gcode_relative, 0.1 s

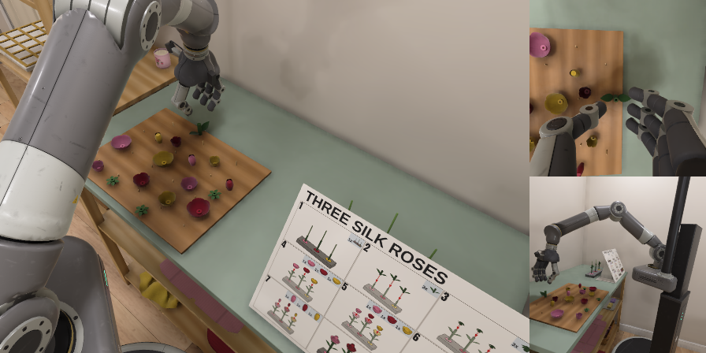R 473 572 125, -3 20 -98, 91 40 5, 34, tips 0 -31 175, 30 26 178, 0 26 178, -30 27 178. Camera 268 -271 764, 31 60 -74, 91 -42 3

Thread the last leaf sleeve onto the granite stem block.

G91 G1 X0.0 Y-0.1 Z-2.8 A0.0 B0.0 C0.0 S30.2
M100 (thumb) 0.0 3.0 -1.4
M100 (index) 0.0 -1.4 -1.1
M100 (middle) 0.0 -1.4 -1.1
M100 (ring) 0.0 -1.4 -1.0
